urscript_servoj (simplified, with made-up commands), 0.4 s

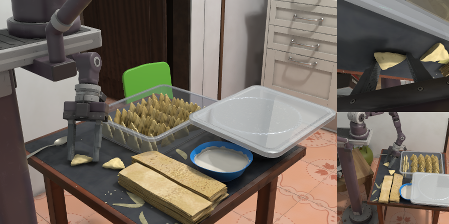R joints -61 100 -16 80 42 41 158, 257 148 17, -41 -34 -85, 63 -78 0, 55. Camera -288 -702 585, 65 64 -41, 70 -72 -1
servoj([-1.0630, 1.7425, -0.2811, 1.3918, 0.7408, 0.7196, 2.7552])
rq_move(128)

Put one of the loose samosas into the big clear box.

servoj([-1.0677, 1.5835, -0.3068, 1.5725, 0.7932, 0.6450, 2.7200])
rq_move(131)
